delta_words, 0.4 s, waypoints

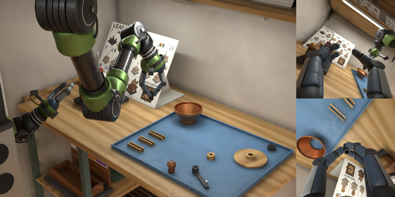R -5 732 1563, -6 100 0, -100 -6 1, 4, tips 0 -11 145, 12 9 147, -12 11 147. L -317 702 1562, 56 -37 74, 60 -45 -67, 30, tips 0 24 145, 12 -23 146, -12 -23 146. Base. Camera 880, -1 44 90, 100 3 0

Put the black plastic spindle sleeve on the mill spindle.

R left 118 up 69 away 109 tipaway 1 ccw 16 tipleft 1 close 4t500510496i500492497m500492497 L right 0 tipaway 0 close 1t500500500i500500500m500500500 B500500500
